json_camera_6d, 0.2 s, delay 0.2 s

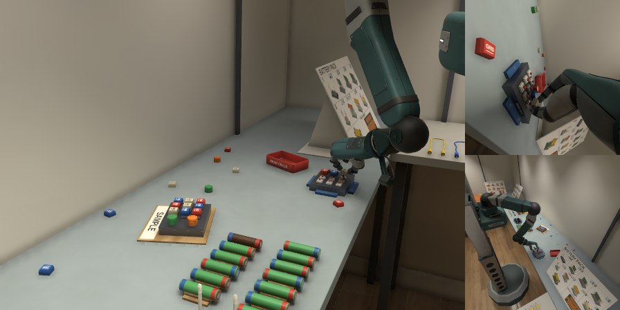R 281 33 1107, 15 49 86, -88 -34 34, 5, tips 15 32 124, 16 59 125, 6 44 71. Base. Camera 426, 1 -95 -31
{"arm": {"position": [0.281, 0.033, 1.107], "rotation": [-0.457, 0.805, -0.378, -0.877, -0.338, 0.341], "gripper": 0.005, "thumb": [0.015, 0.032, 0.124], "index": [0.016, 0.059, 0.125], "middle": [0.006, 0.044, 0.071]}, "base": [0.000, 0.000, 0.000]}

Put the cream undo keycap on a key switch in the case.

{"arm": {"position": [0.281, 0.036, 1.108], "rotation": [-0.453, 0.810, -0.372, -0.879, -0.337, 0.338], "gripper": 0.000, "thumb": [0.016, 0.034, 0.124], "index": [0.016, 0.057, 0.125], "middle": [0.006, 0.044, 0.070]}, "base": [0.000, 0.000, 0.000]}
